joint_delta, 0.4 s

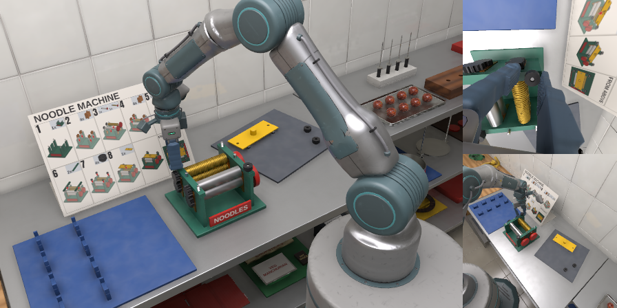R joints -9 36 93 -4 47 134, 631 87 145, 7 -4 -100, 85 -52 8, 35. Torso joints 233. Base. Camera -326 705 928, 62 -54 -57, -68 -73 -5

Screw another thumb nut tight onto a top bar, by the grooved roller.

R510475494505529451500 B500500500
